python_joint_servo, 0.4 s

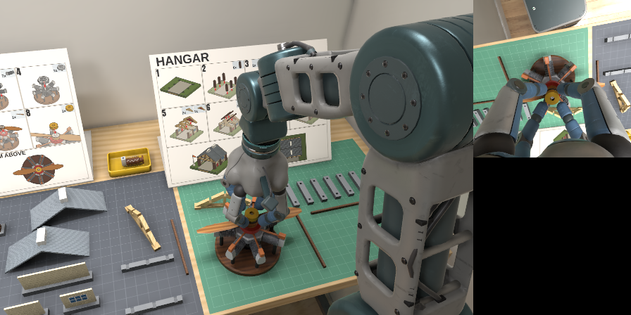R joints 58 -57 11 120 0 49 -29, 474 -146 116, 0 0 -100, 89 46 0, 32, tips 0 -26 158, 26 0 157, 0 26 157, -25 0 158. Torso joints 574. Base. Camera 74 101 688, 65 -33 -68, -42 -91 5
arm.servo_j([1.009, -0.990, 0.188, 2.091, -0.004, 0.862, -0.499])
arm.gripper.move(0.032)
arm.move_thumb(0.000, -0.026, 0.158)
arm.move_index(0.026, 0.000, 0.157)
arm.move_middle(0.000, 0.026, 0.157)
arm.move_ring(-0.025, 0.000, 0.158)
torso.move(0.574)
base.move(0.000, 0.000, 0.000)

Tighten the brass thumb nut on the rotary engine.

arm.servo_j([1.067, -1.064, 0.215, 2.055, -0.004, 0.869, -1.445])
arm.move_thumb(0.000, -0.025, 0.158)
arm.move_ring(-0.025, 0.000, 0.157)
